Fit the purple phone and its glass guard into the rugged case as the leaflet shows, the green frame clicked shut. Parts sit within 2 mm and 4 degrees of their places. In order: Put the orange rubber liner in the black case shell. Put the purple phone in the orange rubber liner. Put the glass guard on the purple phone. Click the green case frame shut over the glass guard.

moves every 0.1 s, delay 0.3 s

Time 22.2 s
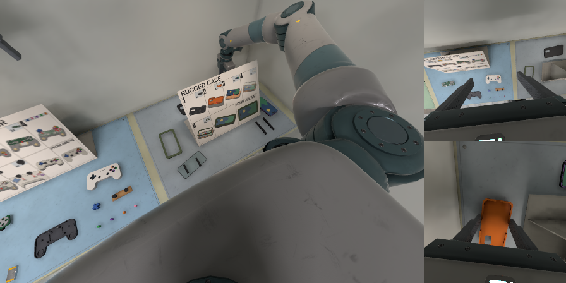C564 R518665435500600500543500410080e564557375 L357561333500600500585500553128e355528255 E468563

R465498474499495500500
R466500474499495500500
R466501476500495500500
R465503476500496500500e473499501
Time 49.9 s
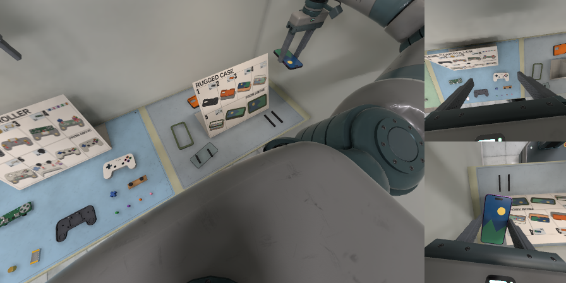C564 R587604412500600501405500470071e632545338 L357560333500600500585500553128e355528256 E468563

R455491500500519500500
R452493501500520500500
R449493501500520500500
R447494501500520500500
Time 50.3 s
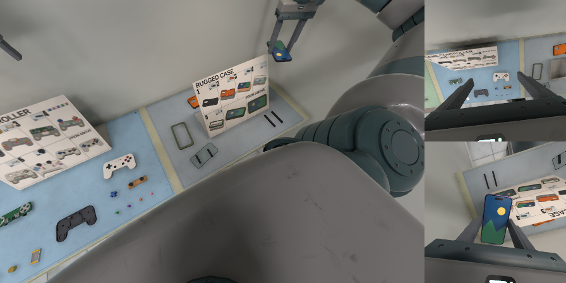C564 R573597411500600501400500492071e626541344 L357561333500600500585500553128e355528255 E468563

R445495500500520501500e466488525
R443496500500520501500e463486525
R443496500500520501500
R444495501501520500500
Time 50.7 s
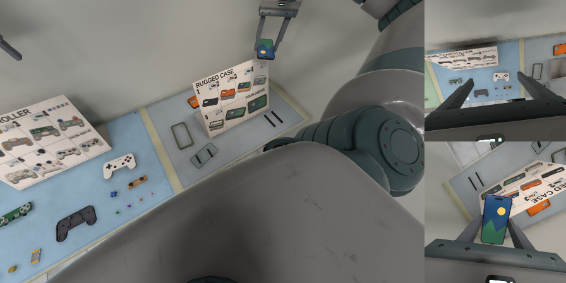C564 R557595412501600500401501515071e617538352 L357561333500600500585500553128e355528255 E468563

R444497502501520500500
R445498502501520500500
R445501502500518500500
R445502501500516501500
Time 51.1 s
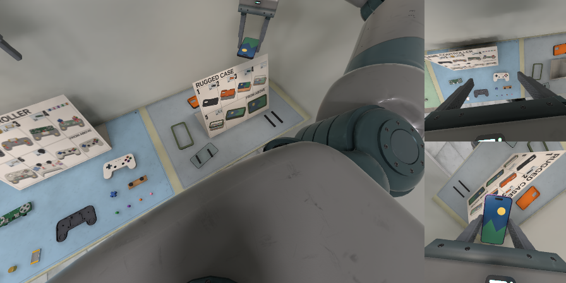C564 R541595412500600500406500534071e606534359 L357561333500600500585500553128e355528255 E468563

R443506501500515501500
R443510501501514501500e449497518
R443515501500514500500
R445518501501514500500
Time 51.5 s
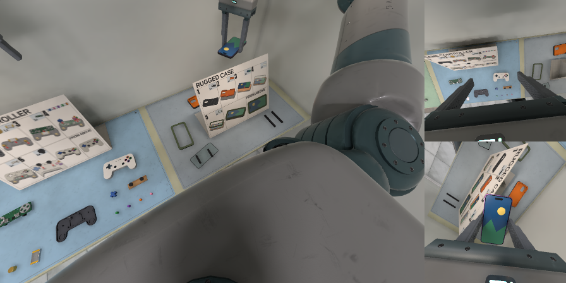C564 R521595414501600500417500556071e592532366 L357561333500600500585500553128e355528255 E468563

R450521501500514500500
R456524501501514500500
R466526500501512501500
R474529499501509501500
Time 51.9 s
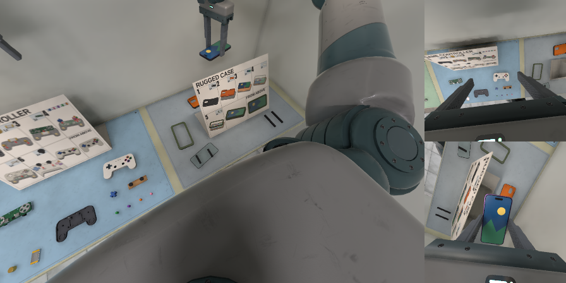C564 R502600414500600500427501569071e576531371 L357561333500600500585500553128e355528255 E468563

R481535498500506501500
R485541497
R487548496500502500500
R488552494
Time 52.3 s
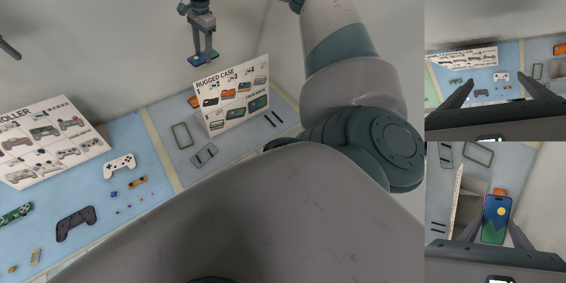C564 R490609415500600500438500579071e565534374 L357561333500600500585500553128e356528255 E468563

R491554494501501500500
R495554496501501500500e485527502
R499553498e487527501
R500552499e488528500
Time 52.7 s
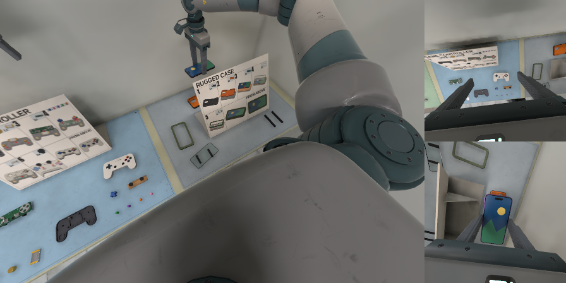C564 R484624414500600500441500581071e559542375 L357561333500600500585500553128e355528255 E468563

R501549499e487528500
R502545499
R501537499
R501530498
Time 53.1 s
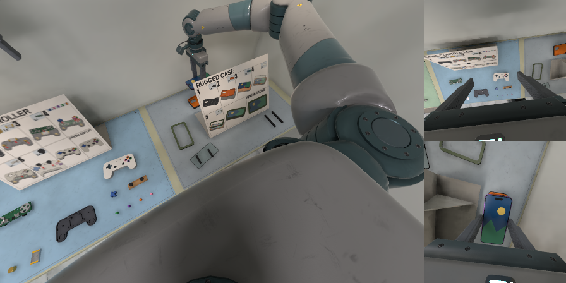C564 R483642414501600500441500581071e556551376 L357561333500600500585500553128e356528255 E468563

R500521498
R500513498
R500506499
hold
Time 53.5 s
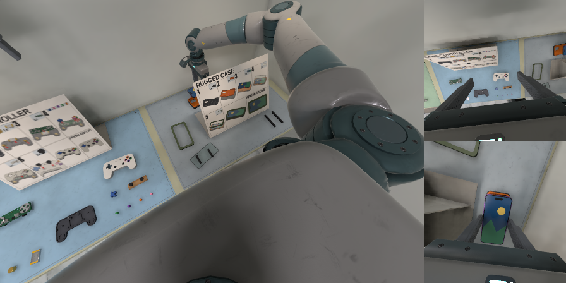C564 R483656413501600500441500581071e554558375 L357561333500600500585500553128e356528255 E468563

hold
hold
hold
hold
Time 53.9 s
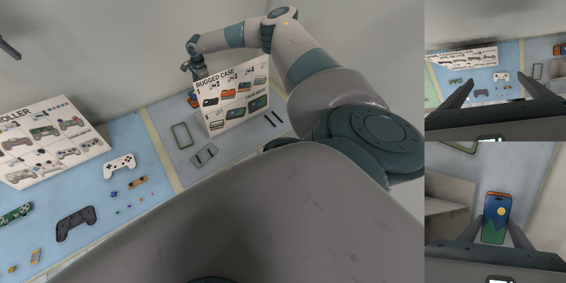C564 R483660413500600500441500581071e553560375 L357561333500600500585500553128e356528255 E468563

R501498499
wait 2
R501499499e495497500
Re491490501
Re486483502
Re484481502
Re484479501
Re482480501
hold
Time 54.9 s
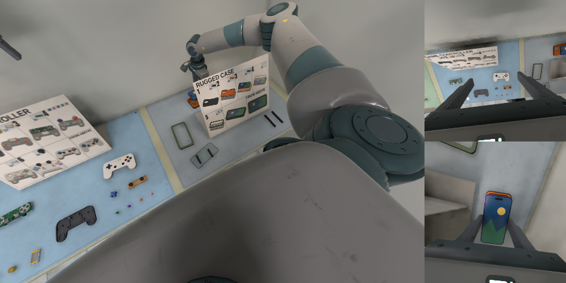C564 R483660413500600500441500581071e552557375 L357561333500600500585500553128e355528255 E468563

Re489492500
hold
R501498499
hold
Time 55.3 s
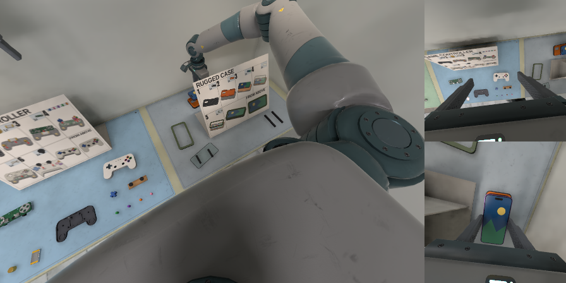C564 R483660414500600500441500581071e548550376 L357561333500600500585500553128e356528255 E468563

hold
R501499499
R500501499
R500504499
R500507499
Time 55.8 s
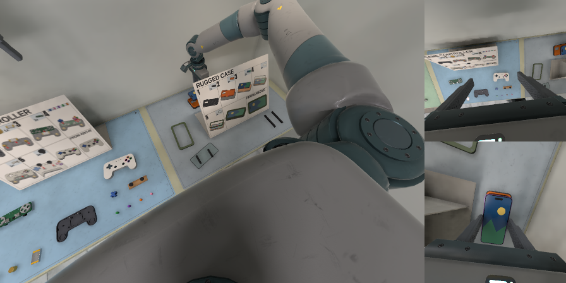C564 R483661414500600500441500581071e547549376 L357561333500600500585500553128e355529255 E468563

R500510499500501500500
R500513499
R500514499
R500514499
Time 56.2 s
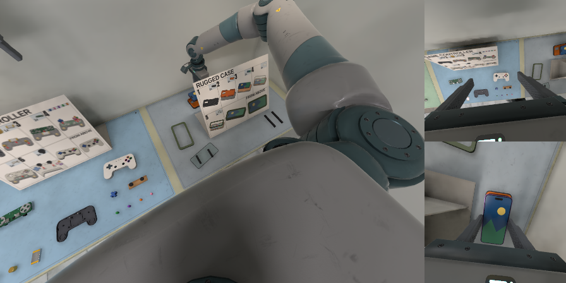C564 R483663414500600500441500581071e547551376 L357561333500600500585500553128e355529255 E468563

R500512499
R500509500
R500507499
hold
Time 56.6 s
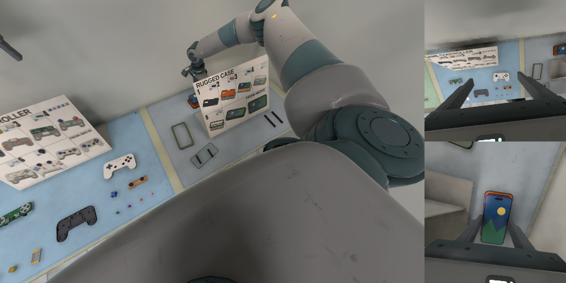C564 R483668414500600500442500582071e545554376 L357561333500600500585500553128e355529255 E468563

R500502498
hold
hold
R501498499
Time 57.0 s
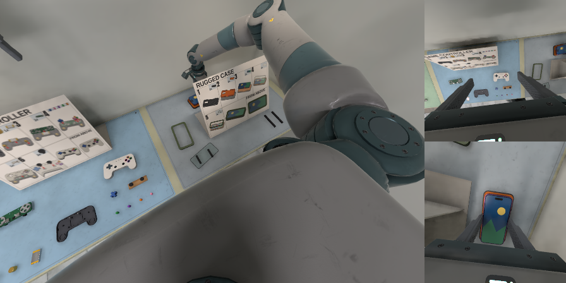C564 R483671414500600500442500582071e544556375 L357561333500600500585500553128e355529255 E468563

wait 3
R500499499
hold
R500500499
R500501499
hold
R501501499
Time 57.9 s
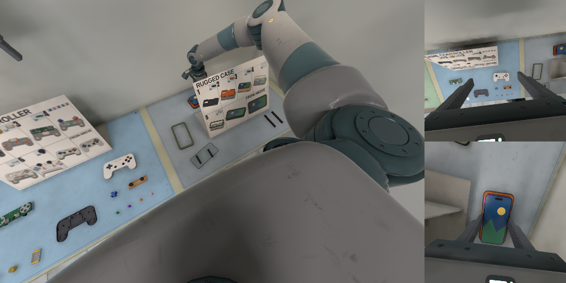C564 R483671414500600500442500582071e544557375 L357561333500600500585500553128e355529255 E468563

R501501499
R501501499
R501501499
R500501499
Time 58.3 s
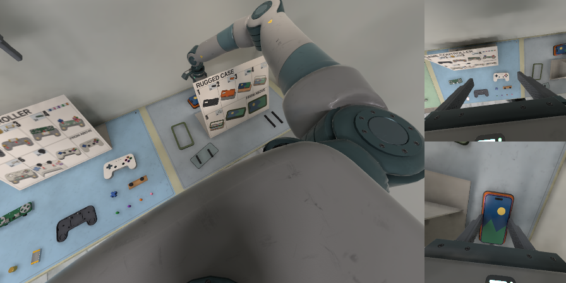C564 R483672414500600500442500582071e544557375 L357561333500600500585500553128e355529255 E468563

R500501499
R500501499
R501501500
hold
